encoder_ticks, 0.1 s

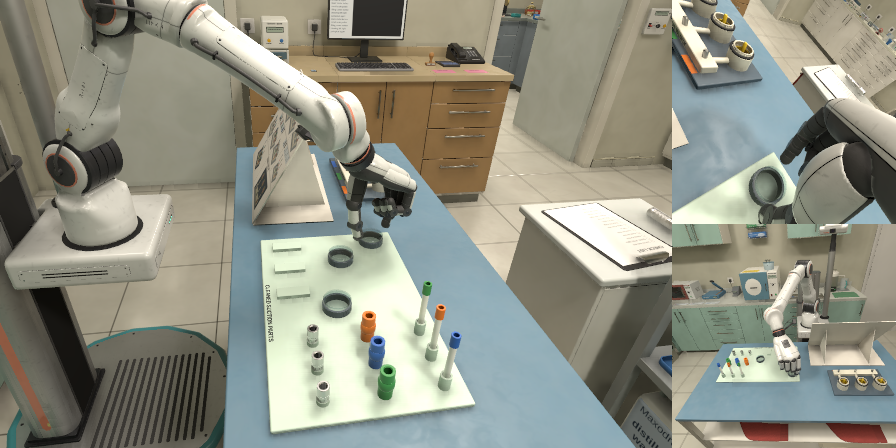R joints 26 23 95 27 56 -96, 662 -160 53, -1 -1 -100, 86 50 -1, 37, tips 21 26 177, 22 108 178, 9 61 106, -14 57 93, -31 55 85. Torso joints 450. Base. Camera 440 -939 541, 15 84 -52, 99 -16 4
2345,2306,3128,2350,2689,957,37,21,26,177,22,108,178,9,61,106,-14,57,93,-31,55,85,450,0,0,2048

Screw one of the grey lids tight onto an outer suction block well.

2344,2310,3131,2357,2681,953,38,21,26,177,22,108,178,9,61,105,-15,57,93,-30,56,84,450,0,0,2048
